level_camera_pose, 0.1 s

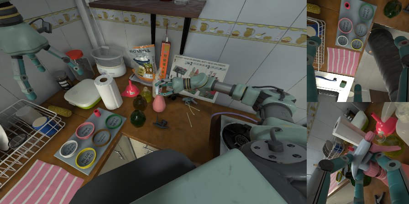R 31 465 523, -92 33 21, 34 94 0, 38, tips 0 -18 149, 25 21 152, -24 18 152. L -325 229 305, 0 100 0, 92 0 39, 142, tips 0 82 147, 71 -41 147, -71 -41 147. Base. Head -23 49. Camera 671, 0 75 66, 100 0 0
R508616381408533521534594500038t500500500i500500500m500500500 L419557326500600500592500539142t500500500i500500500m500500500 B500500500 E500500

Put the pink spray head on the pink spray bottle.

R509617381408533521534594501023t500514494i495490498m503493499
